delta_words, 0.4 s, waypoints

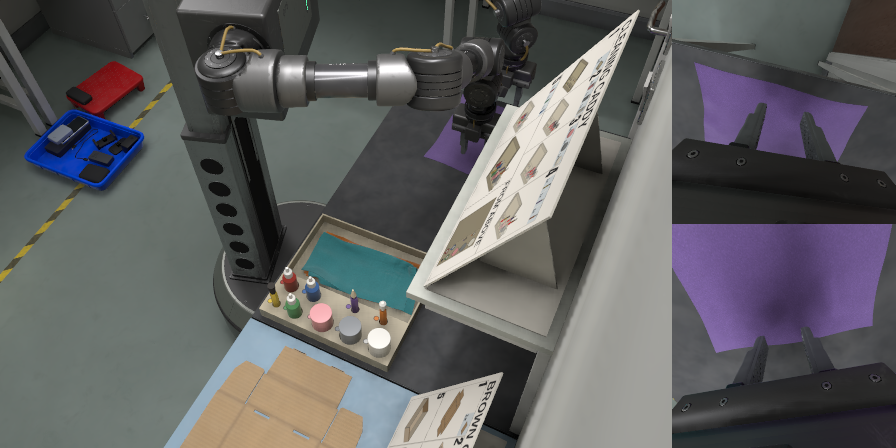R 239 1201 1102, 0 100 0, 88 0 -47, 43. L 339 1202 1274, 0 100 0, 88 0 -47, 44. Base. Camera 1253, -6 80 60, 100 8 0

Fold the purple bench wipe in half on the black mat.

R right 2 down 39 near 8 tipaway 0 close 3 L right 1 down 39 near 5 tipaway 0 close 4 B500500500
